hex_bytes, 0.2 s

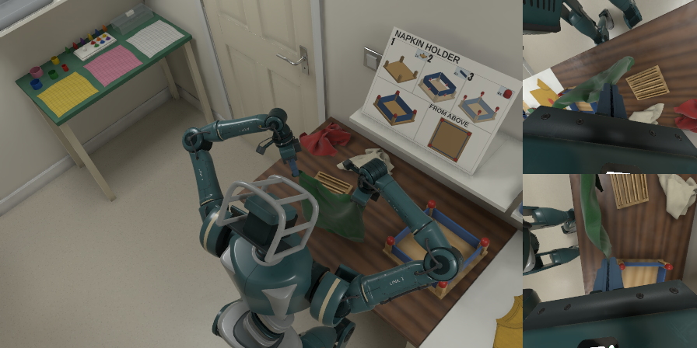R 137 1287 868, -11 97 20, 59 -10 80, 2. L -68 1293 1015, 20 93 -31, -11 33 94, 2. Base. Camera 2369, -11 78 61, 99 14 0

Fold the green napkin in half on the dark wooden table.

8028008007FC7CB7F3FA88048047F176088894DFFF800800800
